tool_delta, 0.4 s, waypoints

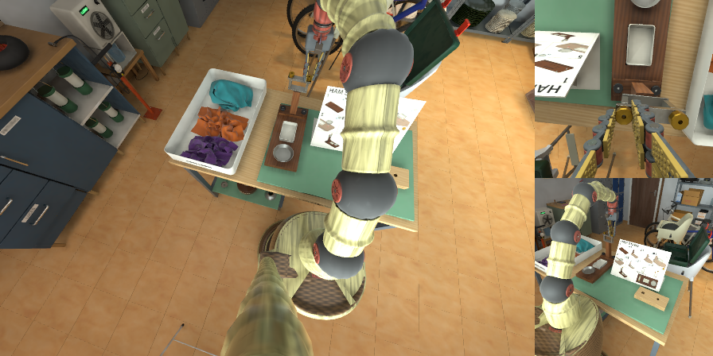R 189 575 708, 0 100 0, -99 0 13, 24. Base. Camera 1672, 0 93 36, 100 0 0

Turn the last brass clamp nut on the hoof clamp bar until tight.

R501500501500500607497 B500500499
